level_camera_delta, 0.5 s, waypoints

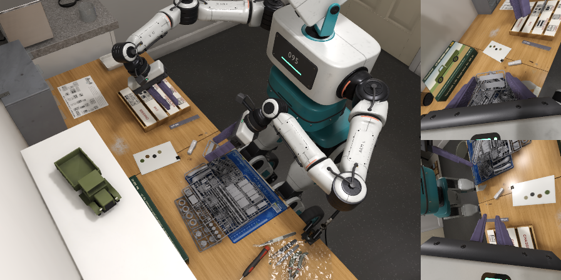R -117 961 908, 51 86 -1, -85 50 -18, 24. L 34 975 721, -66 75 -1, 27 25 93, 88. Base. Camera 1127, 2 79 61, 100 -2 0

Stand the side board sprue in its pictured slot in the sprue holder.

R568463381484534456500 L481471510489536521493 B500500500
